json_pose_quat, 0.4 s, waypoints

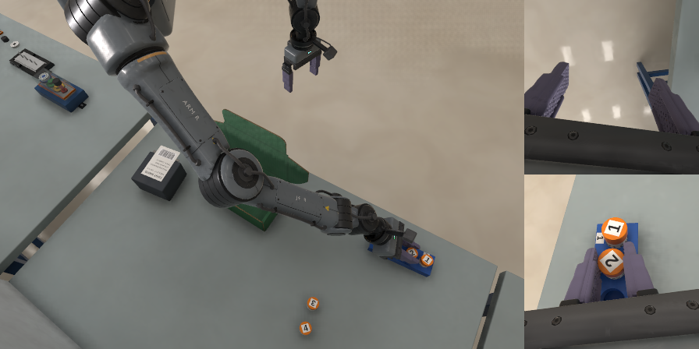R 631 -537 46, 73 -29 -62, -36 -93 0, 29. L 391 -30 208, 0 -4 -100, -81 -59 2, 94. Base. Camera 282 -748 932, -3 48 -87, 100 -6 -7
{"right": {"position": [0.631, -0.537, 0.046], "rotation": [0.082, 0.884, -0.165, 0.430], "gripper": 0.029}, "left": {"position": [0.391, -0.030, 0.208], "rotation": [0.017, 0.891, -0.454, 0.006], "gripper": 0.094}, "base": [0.000, 0.000, 0.000]}

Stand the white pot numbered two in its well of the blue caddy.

{"right": {"position": [0.630, -0.538, 0.047], "rotation": [0.083, 0.884, -0.166, 0.430], "gripper": 0.056}}
